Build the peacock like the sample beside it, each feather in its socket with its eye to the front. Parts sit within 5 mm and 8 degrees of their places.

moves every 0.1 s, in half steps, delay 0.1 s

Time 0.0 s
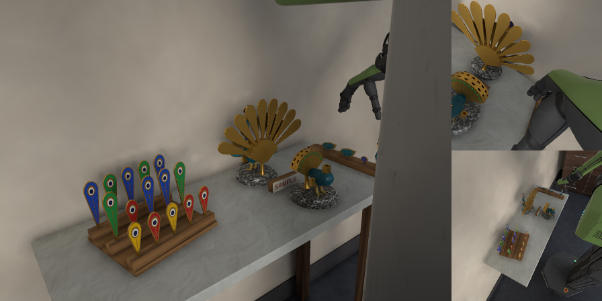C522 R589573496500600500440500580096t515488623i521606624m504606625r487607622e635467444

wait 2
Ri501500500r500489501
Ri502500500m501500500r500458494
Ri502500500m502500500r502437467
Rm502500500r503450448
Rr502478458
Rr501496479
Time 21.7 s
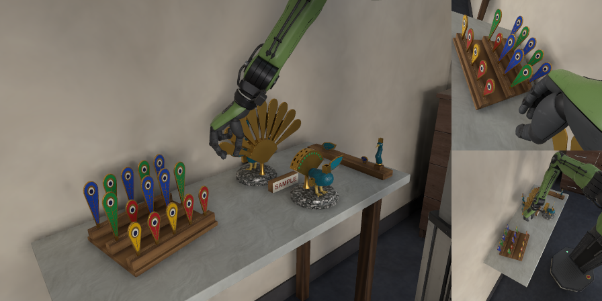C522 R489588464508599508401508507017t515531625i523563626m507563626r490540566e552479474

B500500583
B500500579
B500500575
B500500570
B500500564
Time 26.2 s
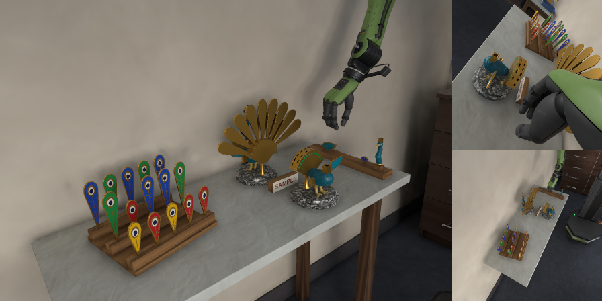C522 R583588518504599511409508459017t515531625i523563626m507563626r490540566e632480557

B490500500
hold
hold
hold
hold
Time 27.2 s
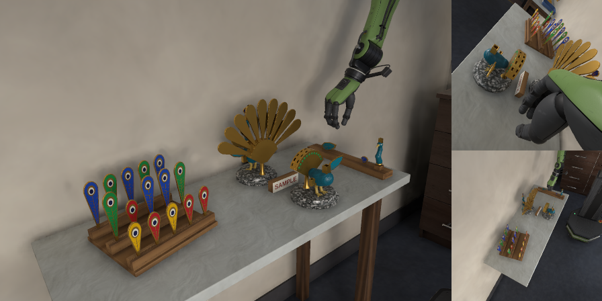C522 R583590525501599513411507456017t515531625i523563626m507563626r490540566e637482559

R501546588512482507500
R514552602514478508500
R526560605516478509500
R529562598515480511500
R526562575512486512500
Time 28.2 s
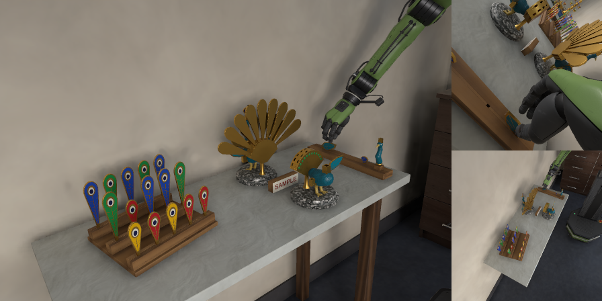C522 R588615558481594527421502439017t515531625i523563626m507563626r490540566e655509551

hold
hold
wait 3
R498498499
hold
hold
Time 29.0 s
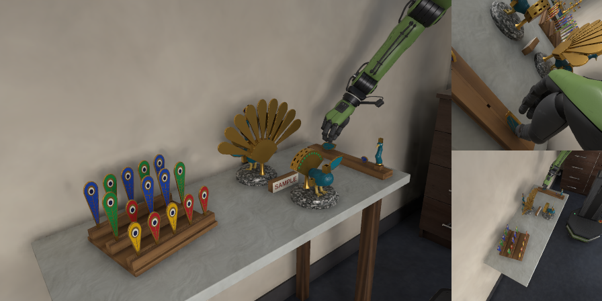C522 R588615558481594528421502439017t515531625i523563626m507563626r490540566e655509551

hold
R499506502497500501500
R499512502497502503500
R499522502498502506500
R499530502501502507500
R500528500502504505500
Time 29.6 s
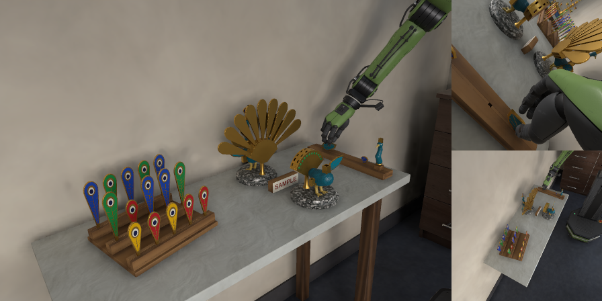C522 R588619558478594527420499440017t515531625i523563626m507563626r490540566e655514547

R501520498
R501510498
hold
R499500502500500500500
hold
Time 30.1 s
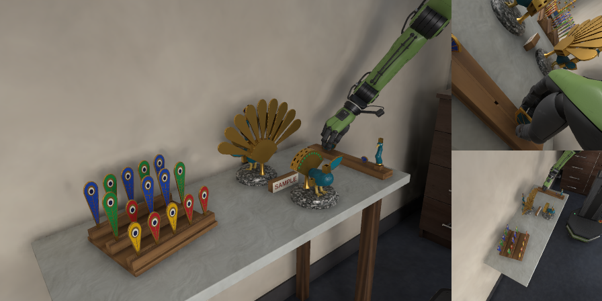C522 R588622558477593528419498441017t515531625i523563626m507563626r490540566e654517544

R500500500
Rt500505500i500495500m500495500
Rt500506500m500494500
Rt500506500i500494500m500494500
Rt500506500i500494500m500494500
Rt500505500i500494500m500494500
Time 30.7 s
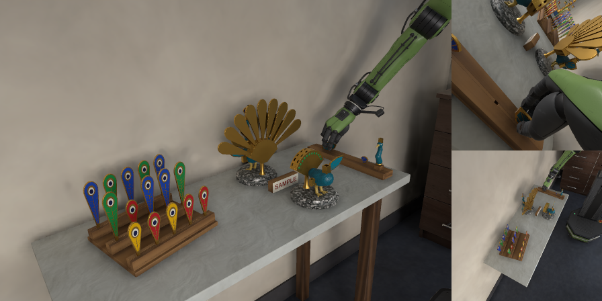C522 R588622558477593528419498441005t515536625i523557626m507557626r490540566e654517544

Rt500506500i500494500m500495500
Rt500505498i500498498m500498498
Rt501509496i499496498m499497497r500500498
Rt501512495i498496497m499496497r500500497
Rt501511496
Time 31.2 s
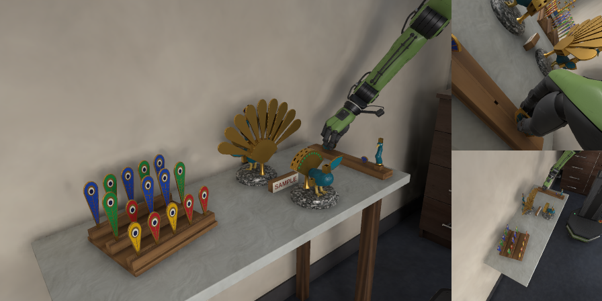C522 R588622558477593528419498441000t515539625i524554626m506554625r490540565e654517544

Ri499494498m500494498r500500497
Rr500500497
hold
Rr500498499
Rr500498499
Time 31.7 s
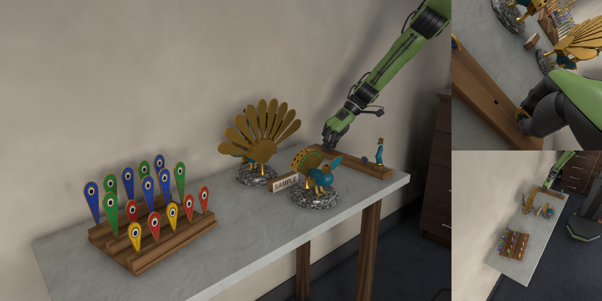C522 R588622558477593528419498441000t515539624i524553626m507554626r490540560e654517544

hold
Rr500499500
hold
Rr500499501
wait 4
R500490500501498498500
R498480499501496498500
R498470499500494496500
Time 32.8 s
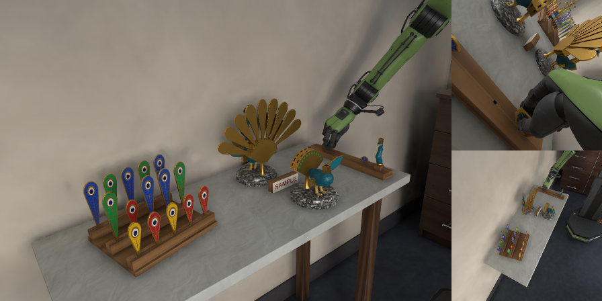C522 R587620558478593528420499440000t515539624i524553626m507554626r490537561e655515546

R499464497501496494500
R498464488502502490500
R497468477503510488500
R495476467502520490500
R493484462501528492500
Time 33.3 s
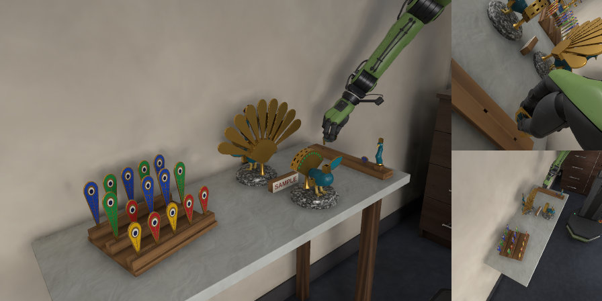C522 R587612554487594530417506445000t515539624i524553626m507554626r490537561e654505554

R491488461502534494500
R489490465503538497500
R486488468504540500500
R483486469504542502500
R478484471505544504500
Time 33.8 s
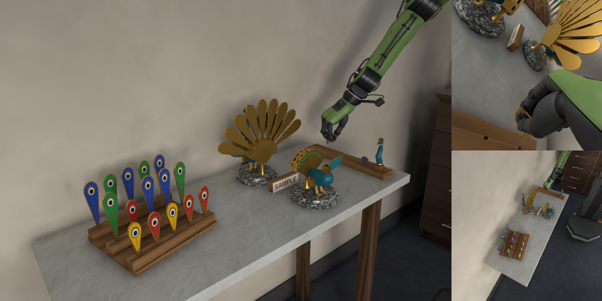C522 R584609545500594535403509476000t515539624i524553626m507554626r490537561e653506553

R477482473505546504500
R477478473504546506500
R476476474506548507500
R473472477506548507500
R471470476505548509500
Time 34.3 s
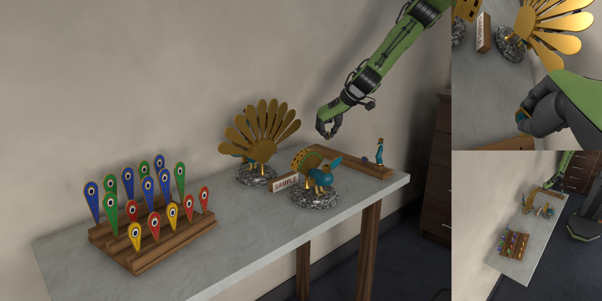C522 R578603539510593536402504518000t515539624i524553626m507554626r490537561e650513547

R470468478503548508500
R468466477503548508500
R467462477503548508500
R467460477503548508500
R467456477503548508500
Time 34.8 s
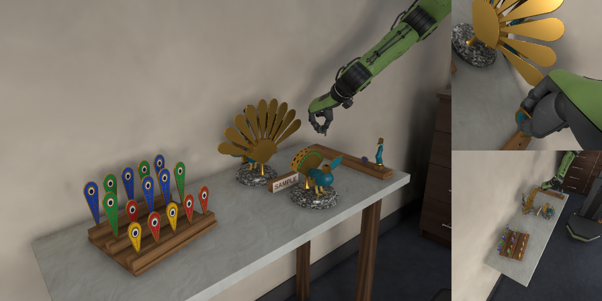C522 R570594532518593532419496558000t515539624i524553626m507554626r490537561e642519536

R467452477504548506500
R467450475502546505500
R471450476502542505500
R479458482501532503500
R488468488501522503500
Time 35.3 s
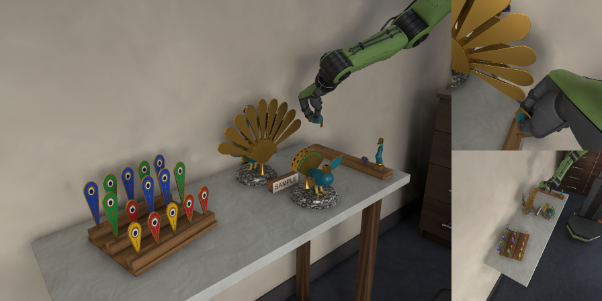C522 R563582525525594525449491585000t515539624i524553626m507554626r490537561e630521524

R496484494
R498494499500504500500
hold
hold
B500500502
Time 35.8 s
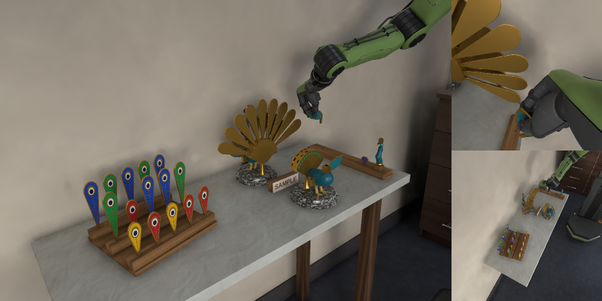C522 R562580525526594524452491587000t515539624i524553626m507554626r490537561e628521523

B502500510
B506500525
R499498497 B511500542
B514501557
R497500492 B516501567
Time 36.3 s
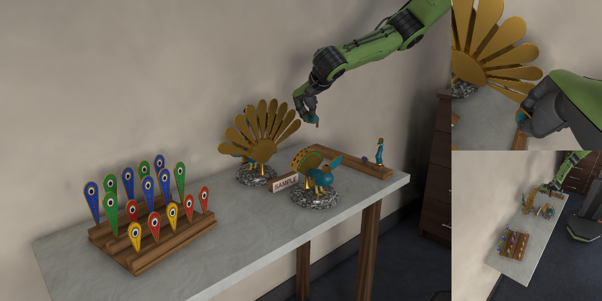C522 R554580506523594526443491581000t515539624i524553626m507554626r490537561e619521511

B517501570
R503498499 B517501567
B515501560
B512501549
B508500532
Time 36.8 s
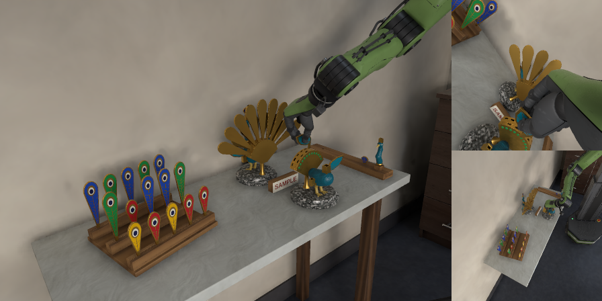C522 R542580463516594531426491566000t515539624i524553626m507554626r490537561e605521483

B504500515
R501500507
hold
R501500503
hold
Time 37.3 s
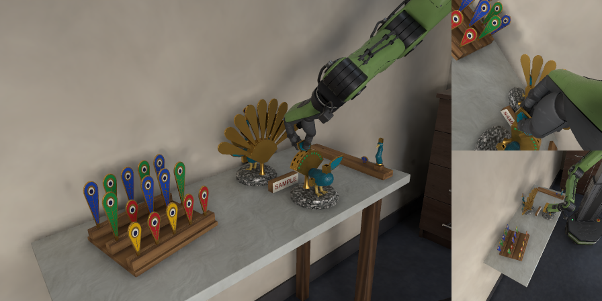C522 R542580459515594532424491564000t515539624i524553626m507554626r490537561e604521480

hold
R500510504500504500500
R501524513500508500500
R503538523500512500500
R507548529500516500500
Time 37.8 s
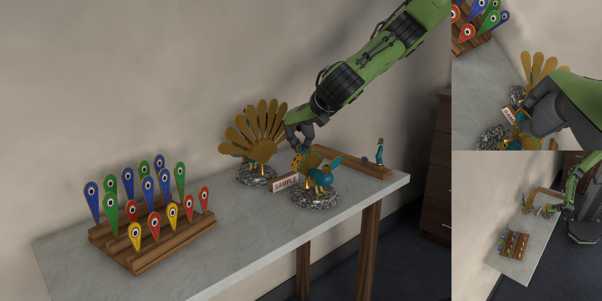C522 R542585461517594530427491568000t515539624i524553626m507554626r490537561e604522479

R512556533500518500500
R513556534501518498500
R510550528499514497500
R506544520498510499500
R502532510498506499500
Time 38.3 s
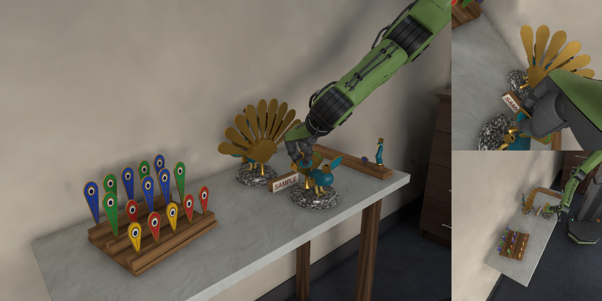C522 R544598468523594527437493577000t515539624i524553626m507554626r490537561e606524474

R503522503498502499500
R500512500498500499500
hold
hold
hold
hold
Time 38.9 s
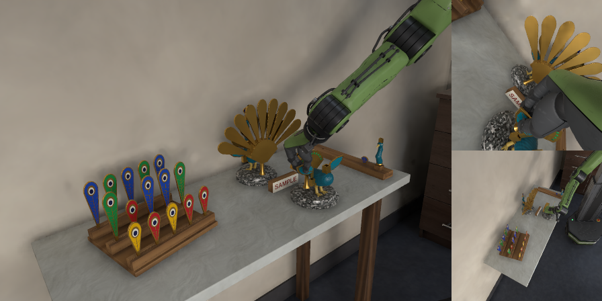C522 R544602469524594526438494578000t515539624i524553626m507554626r490537561e606524472

hold
R502498501
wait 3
R499504502
R501508503
R501510503497500501500
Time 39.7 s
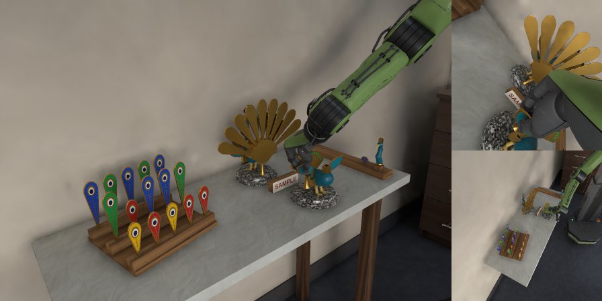C522 R544602469524594526438494578000t515539624i524553626m507554626r490537561e606524472

R501510503
hold
hold
R499500497
hold
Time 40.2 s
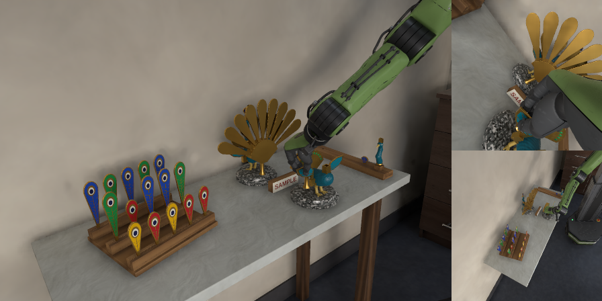C522 R544604470523594525438495578000t515539624i524553626m507554626r490537561e606525472

hold
R500504500499500502500
R502508501498502504500
R502512501497502503500
R500512500
